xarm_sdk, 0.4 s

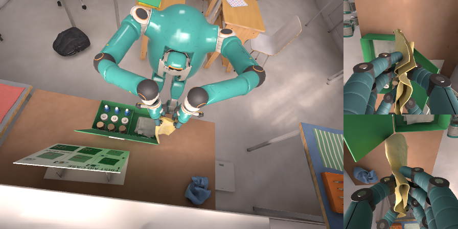R 527 -37 352, 0 30 -95, -100 0 0, 0, tips 0 -7 147, 12 6 148, -12 5 148. L 524 34 350, 1 -12 -99, 100 1 1, 0, tips 0 8 147, 12 -5 148, -12 -5 149. Base. Camera 833 -76 1028, -45 12 -89, -11 98 18
right.set_servo_cartesian([527.4, -36.8, 351.5, 179.8, 17.6, -90.1])
right.set_gripper_position(0)
right.move_thumb(0.0, -7.0, 146.8)
right.move_index(11.5, 5.9, 147.6)
right.move_middle(-11.5, 5.1, 148.3)
left.set_servo_cartesian([523.8, 34.4, 349.7, 179.7, 7.1, 90.4])
left.set_gripper_position(0)
left.move_thumb(0.0, 7.9, 147.0)
left.move_index(11.5, -5.1, 147.9)
left.move_middle(-11.5, -5.0, 148.5)
base.move(0.0, 0.0, 0.0)

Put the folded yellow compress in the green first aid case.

right.set_servo_cartesian([527.4, -36.9, 352.0, 179.8, 17.6, -90.1])
right.move_thumb(0.0, 3.5, 142.4)
right.move_index(11.5, -2.2, 144.3)
right.move_middle(-11.5, -5.3, 143.7)
left.set_servo_cartesian([523.7, 34.9, 349.9, 179.7, 7.1, 90.4])
left.move_thumb(0.0, -2.8, 142.5)
left.move_index(11.5, 2.8, 144.5)
left.move_middle(-11.5, 5.6, 144.5)
base.move(-4.9, -52.0, 0.0)
